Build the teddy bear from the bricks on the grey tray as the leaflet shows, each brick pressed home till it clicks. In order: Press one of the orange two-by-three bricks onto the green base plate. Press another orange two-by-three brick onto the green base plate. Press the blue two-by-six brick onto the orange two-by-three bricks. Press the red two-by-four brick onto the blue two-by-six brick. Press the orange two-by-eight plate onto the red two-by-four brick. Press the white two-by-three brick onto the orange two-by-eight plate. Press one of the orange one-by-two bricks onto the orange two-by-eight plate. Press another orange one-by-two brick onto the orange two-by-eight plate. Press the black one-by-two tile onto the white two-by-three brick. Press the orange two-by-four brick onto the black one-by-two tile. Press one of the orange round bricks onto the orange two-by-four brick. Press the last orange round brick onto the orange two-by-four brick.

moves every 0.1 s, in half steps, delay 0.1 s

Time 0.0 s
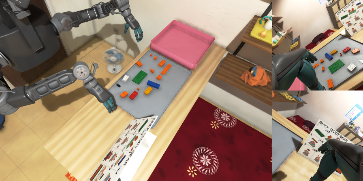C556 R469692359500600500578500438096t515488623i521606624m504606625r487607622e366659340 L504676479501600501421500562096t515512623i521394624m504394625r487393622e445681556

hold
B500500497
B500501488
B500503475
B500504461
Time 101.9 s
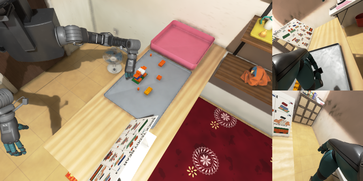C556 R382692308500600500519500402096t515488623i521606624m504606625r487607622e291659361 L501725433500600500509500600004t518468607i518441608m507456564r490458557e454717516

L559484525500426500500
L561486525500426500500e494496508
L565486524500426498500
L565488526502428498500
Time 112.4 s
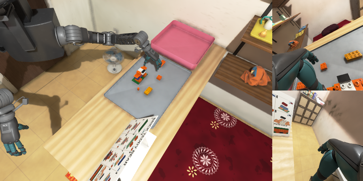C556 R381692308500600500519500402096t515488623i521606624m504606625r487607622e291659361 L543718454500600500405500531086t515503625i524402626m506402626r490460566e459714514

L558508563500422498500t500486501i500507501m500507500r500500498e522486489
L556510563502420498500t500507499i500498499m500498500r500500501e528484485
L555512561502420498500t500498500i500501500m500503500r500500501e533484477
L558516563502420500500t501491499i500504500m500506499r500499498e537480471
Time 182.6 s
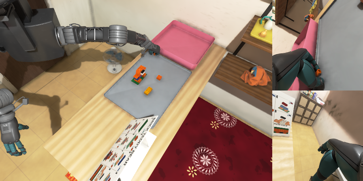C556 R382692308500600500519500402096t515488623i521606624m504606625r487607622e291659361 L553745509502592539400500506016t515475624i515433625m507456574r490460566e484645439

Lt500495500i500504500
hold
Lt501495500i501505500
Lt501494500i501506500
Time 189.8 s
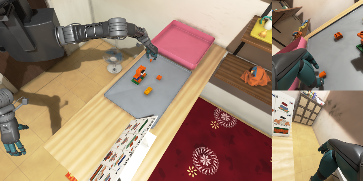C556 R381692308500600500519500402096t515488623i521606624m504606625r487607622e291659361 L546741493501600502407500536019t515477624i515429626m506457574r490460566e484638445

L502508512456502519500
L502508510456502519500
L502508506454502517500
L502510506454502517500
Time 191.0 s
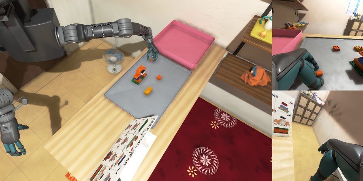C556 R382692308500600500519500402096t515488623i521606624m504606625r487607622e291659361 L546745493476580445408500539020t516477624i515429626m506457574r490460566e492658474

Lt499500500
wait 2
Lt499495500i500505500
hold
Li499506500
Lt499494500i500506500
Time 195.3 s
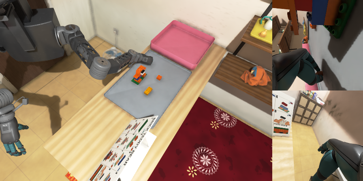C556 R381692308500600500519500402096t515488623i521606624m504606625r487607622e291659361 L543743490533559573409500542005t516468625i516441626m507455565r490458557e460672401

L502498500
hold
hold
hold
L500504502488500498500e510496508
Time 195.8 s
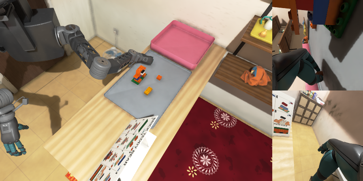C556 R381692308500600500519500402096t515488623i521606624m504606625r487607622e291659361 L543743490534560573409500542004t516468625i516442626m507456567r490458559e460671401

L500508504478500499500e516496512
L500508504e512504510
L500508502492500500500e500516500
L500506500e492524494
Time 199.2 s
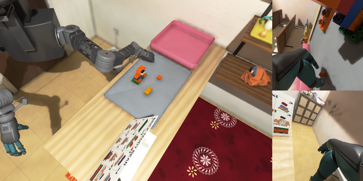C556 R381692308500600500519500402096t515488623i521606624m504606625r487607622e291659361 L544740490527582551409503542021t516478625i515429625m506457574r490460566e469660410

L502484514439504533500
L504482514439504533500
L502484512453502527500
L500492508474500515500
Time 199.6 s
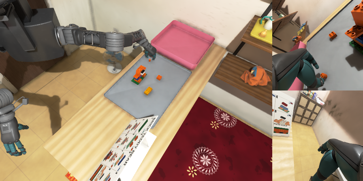C556 R381692308500600500519500402096t515488623i521606624m504606625r487607622e291659361 L544737491506599511410501543020t515477624i515429625m506457574r490460566e481647431

hold
hold
hold
L502508500500496500500
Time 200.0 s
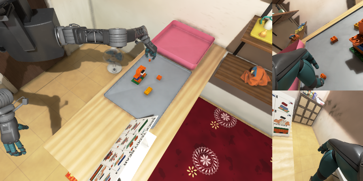C556 R381692308500600500519500402096t515488623i521606624m504606625r487607622e291659361 L543737491500600500410500543020t515477624i515429625m506457574r490460566e484647437

L502518500500492500500
L500526500
L498528500
L500524500
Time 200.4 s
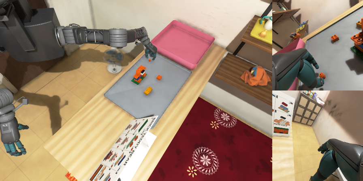C556 R382692308500600500519500402096t515488623i521606624m504606625r487607622e291659361 L543739491500600500408500540020t515477624i515429625m506457574r490460566e484648437

L502520500
L500512500
hold
hold
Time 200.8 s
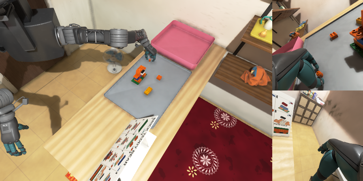C556 R382692308500600500519500402096t515488623i521606624m504606625r487607622e291659361 L544744492500600500408500540020t515477624i515429625m506457574r490460566e485649438

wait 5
Lt500496500i500505500
L500502500
Li500505500
Lt500497500i500505500
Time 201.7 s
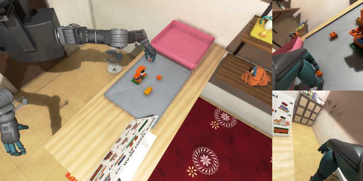C556 R382692308500600500519500402096t515488623i521606624m504606625r487607622e291659361 L543744491500600500408500540015t516474624i516433626m506457574r490460566e485649438

Lt500497500i500505500
Lt499497500i500505500
Lt499496500i500506500
Li500506500
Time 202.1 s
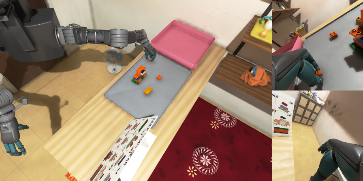C556 R382692308500600500519500402096t515488623i521606624m504606625r487607622e291659361 L543744492500600500408500540009t515471624i516438626m506457574r490460566e485649438

Lt500496500i500505500
Lt500499500i500502499
Lt501493498i502508497m500500499r500500499
Lt501487496i502514495m500500497r500500497
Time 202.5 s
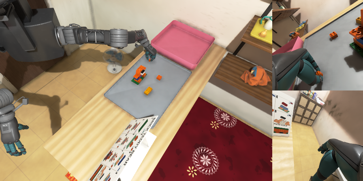C556 R382692308500600500519500402096t515488623i521606624m504606625r487607622e291659361 L543744492500600500408500540006t515469625i516441626m506456574r490460566e485649438

Lt502483494i503517493
Lm500500497r500500497
Lt502483495i503517494m500500497r500500497
Li503516494m500500497
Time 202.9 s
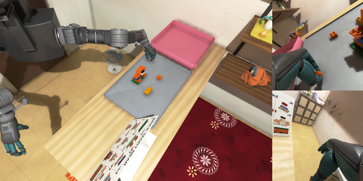C556 R382692308500600500519500402096t515488623i521606624m504606625r487607622e291659361 L543744492500600500408500540004t515468624i516443625m506456571r490460562e485649438

Lm500500497r500500497
hold
Li502517493m500500497r500499497
L500498500
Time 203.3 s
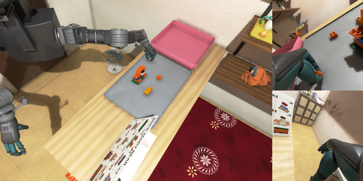C556 R382692308500600500519500402096t515488623i521606624m504606625r487607622e291659361 L543744492500600500408500540003t515468624i517443626m506456567r490460559e485649438

L500494500m500500497r500499498
L500490500
L500484500m500499498r500499499
L500478500
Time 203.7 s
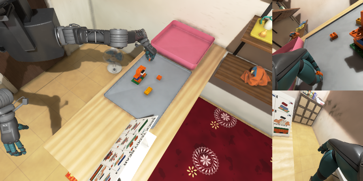C556 R382692308500600500519500402096t515488623i521606624m504606625r487607622e291659361 L543742491500600500408500540004t515468624i516443625m506456564r490458557e485649438

L500470500
L500468498
L500476500
hold
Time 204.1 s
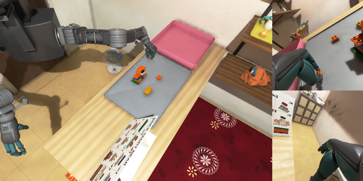C556 R382692308500600500519500402096t515488623i521606624m504606625r487607622e291659361 L543737491500600500408500540004t515468624i516443625m506455563r490458556e484647436

hold
hold
L500480498
L498456494
L494434480e477470473
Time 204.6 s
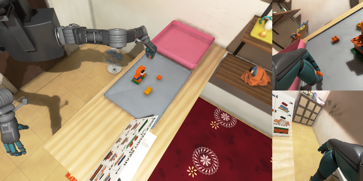C556 R381692308500600500519500402096t515488623i521606624m504606625r487607622e291659361 L543735492500600500408500540004t515468624i516443625m506455563r490458556e483647435

L485428462500504500500
L474434437500508498500
L466446419502512500500
L460458407502514500500
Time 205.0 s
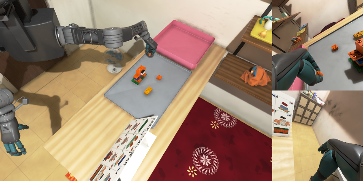C556 R382692308500600500519500402096t515488623i521606624m504606625r487607622e291659361 L541722485501600500409500542004t515468624i516443625m506455563r490458556e477640427

L460466403500516500500
L460472401500516500500
L460476405500514500500e427478444
L464484417500512500500e433482454
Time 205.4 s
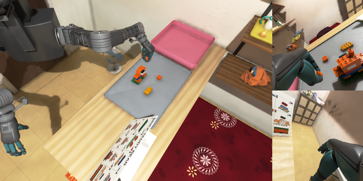C556 R382692308500600500519500402096t515488623i521606624m504606625r487607622e291659361 L533714466501600501414501551004t515468624i516443625m506455563r490458556e463636413

L472492433500508500500e447490465
L483508454500506500500e467500477
L489518472
L494516488
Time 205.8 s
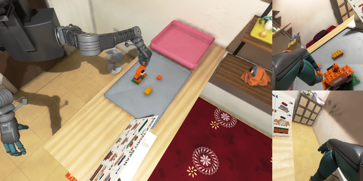C556 R381692308500600500519500402096t515488623i521606624m504606625r487607622e291659361 L527712451502600501418501557004t515468624i516443625m506455563r490458556e452634405

hold
hold
hold
L502502500502500500500
L502506498
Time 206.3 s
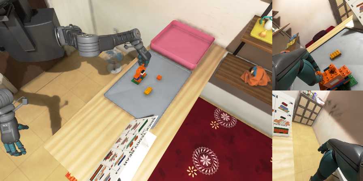C556 R382692308500600500519500402096t515488623i521606624m504606625r487607622e291659361 L526714450502600501418501557004t515468624i516443625m506455563r490458556e451634405

L502508498
L500508500
L500506500
L500506500
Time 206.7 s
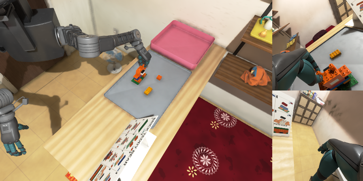C556 R381692308500600500519500402096t515488623i521606624m504606625r487607622e291659361 L527715450502600502418501557004t515468624i516443625m506455563r490458556e452635404

L500506498
L502506498
L502506500
L500506504
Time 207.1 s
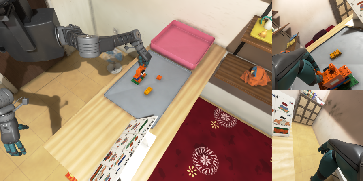C556 R382692308500600500519500402096t515488623i521606624m504606625r487607622e291659361 L527716449502600502418501557004t515468624i516443625m506455563r490458556e452635404

L496506506t502483494i503515494m500500499r500499500
L494506506
L492506502
L492506498
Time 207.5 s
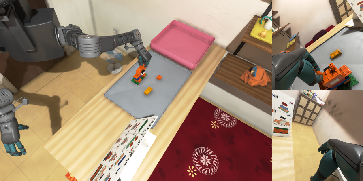C556 R382692308500600500519500402096t515488623i521606624m504606625r487607622e291659361 L527716450502600502418501557004t516467624i517442626m506455563r490457556e452635404

L494506494
L498506494
L502504496
L504504500t503486496i502518493
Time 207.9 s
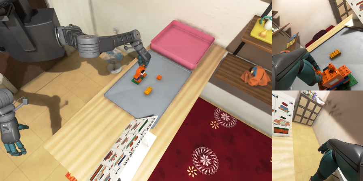C556 R382692308500600500519500402096t515488623i521606624m504606625r487607622e291659361 L526716449502600502418501557003t514466623i517442626m506455563r490457556e451635404

L504504504
L502504506
L498504504
L496506500
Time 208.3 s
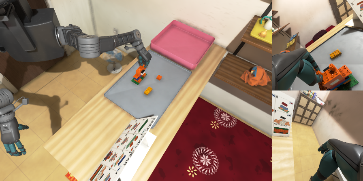C556 R382692308500600500519500402096t515488623i521606624m504606625r487607622e291659361 L527716449502600502418501557004t516467624i516442626m506455563r490457556e452636404

hold
L496510500
L496512500
hold
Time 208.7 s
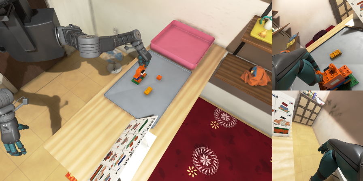C556 R382692308500600500519500402096t515488623i521606624m504606625r487607622e291659361 L527716450502600502418501557004t516467624i516442626m506455563r490457556e452636404

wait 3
L496508500
hold
hold
L496504500
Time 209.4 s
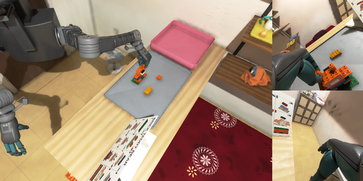C556 R382692308500600500519500402096t515488623i521606624m504606625r487607622e291659361 L527716449502600502418501557004t516467624i516442626m506455563r490457556e452636404

L496498500
L496496500
L498494500
hold
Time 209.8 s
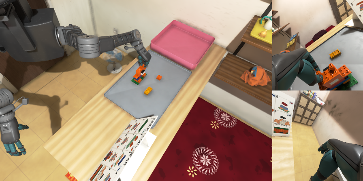C556 R381692308500600500519500402096t515488623i521606624m504606625r487607622e291659361 L526715449502600502418500557004t516467624i516443625m506455562r490457556e452636404

Lt501484495
hold
hold
L498502504492500500500
L498502506486500500500
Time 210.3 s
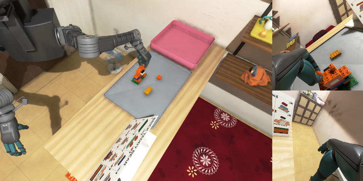C556 R381692308500600500519500402096t515488623i521606624m504606625r487607622e291659361 L527715449502600502418501557004t516467624i516443625m506455562r490457556e451635404

hold
L500504502
L500506498498500502500
L500506498
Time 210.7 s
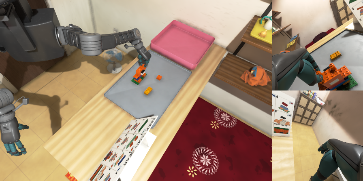C556 R382692308500600500519500402096t515488623i521606624m504606625r487607622e291659361 L526715450502600496418504557004t516467624i516443625m506455562r490457556e454634406

L502504502
L502502504
L500502504
L496502504
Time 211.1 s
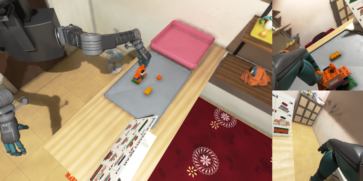C556 R382692308500600500519500402096t515488623i521606624m504606625r487607622e291659361 L527716450501600495418504557004t516467624i516443625m506455562r490457556e455634407

L494502500
L494502496
L496502494
L500502494
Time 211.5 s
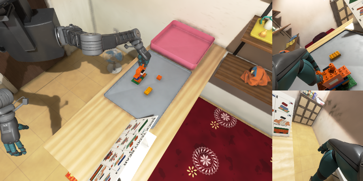C556 R382692308500600500519500402096t515488623i521606624m504606625r487607622e291659361 L526716450501600495418504557004t515467624i516442625m506455562r490457556e455634407

L504502496e500496502
L506502500e504496504
L504502504e504498502
L502502506e506500504
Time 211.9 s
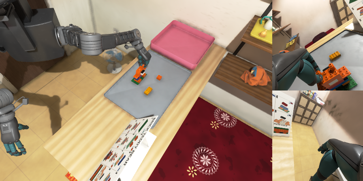C556 R382692308500600500519500402096t515488623i521606624m504606625r487607622e291659361 L526716450501600495418504557004t515467624i516443625m506455562r490457556e454634407

L498502506
L496500506
L498500502
L500502498
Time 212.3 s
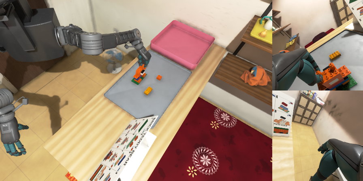C556 R382692308500600500519500402096t515488623i521606624m504606625r487607622e291659361 L526716450501600495418504557004t516467624i516443625m506455562r490457556e455634407

L500504496
L500506498
L500506500
L498508500
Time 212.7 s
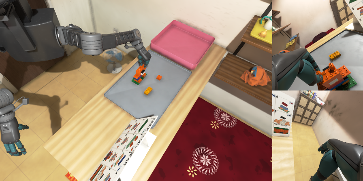C556 R382692308500600500519500402096t515488623i521606624m504606625r487607622e291659361 L526716450501600495418504557004t516467624i516443625m506455562r490457556e455634407

hold
L498506500
hold
L500504500
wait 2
Lt500492497i502509497
Lt500499500i500501500
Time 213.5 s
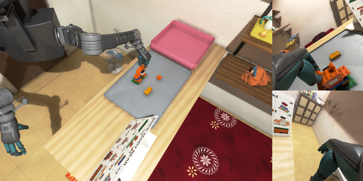C556 R382692308500600500519500402096t515488623i521606624m504606625r487607622e291659361 L526717450501600495418503557004t516467624i516443625m506455562r490457556e455634407

Lt500502500i500498500
Lt500504500i499496500
Lt500508500i499491499m500500502r500501502
Lt500509500i499491499m500503504r500502506
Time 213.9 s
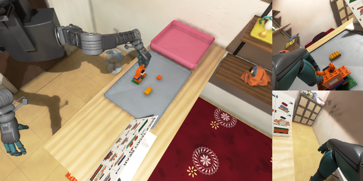C556 R382692308500600500519500402096t515488623i521606624m504606625r487607622e291659361 L526717450501600495418503557006t516469624i516440626m506455563r490457556e455634407

Lt499509501i499495500m500500505r500503507
Lt499508501m500502505r500502506
Lm500500507r500501504
Lt499507501i500501500
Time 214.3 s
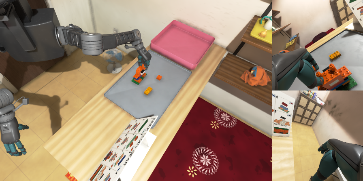C556 R382692308500600500519500402096t515488623i521606624m504606625r487607622e291659361 L527716450501600495418504557015t516474623i515432625m506456568r490460563e455634407

Lm500499504r500500502
Lt499506502
L496498502m500499502
L496486502
